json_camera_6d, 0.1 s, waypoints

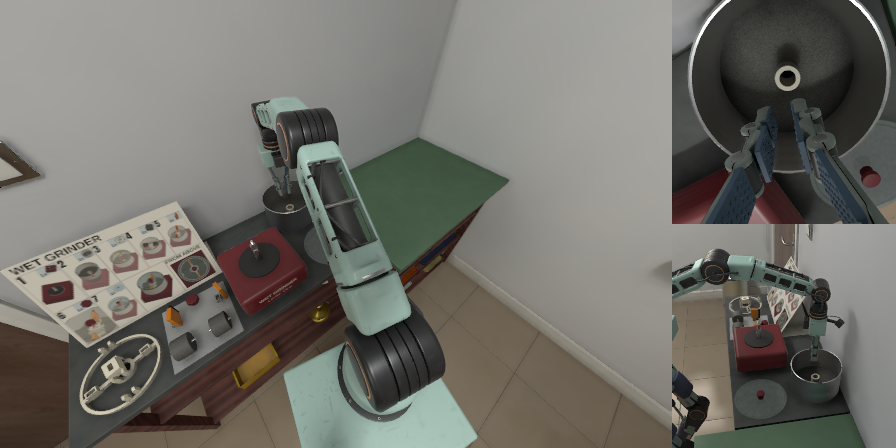R -201 -135 863, 1 67 74, 91 -32 27, 18. Base. Camera 713, 0 -67 -75
{"arm": {"position": [-0.201, -0.135, 0.863], "rotation": [-0.417, -0.672, 0.613, 0.909, -0.318, 0.269], "gripper": 0.018}, "base": [0.000, 0.000, 0.000]}

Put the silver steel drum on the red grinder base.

{"arm": {"position": [-0.198, -0.121, 0.896], "rotation": [-0.413, -0.679, 0.607, 0.911, -0.308, 0.275], "gripper": 0.058}, "base": [0.000, 0.000, 0.000]}
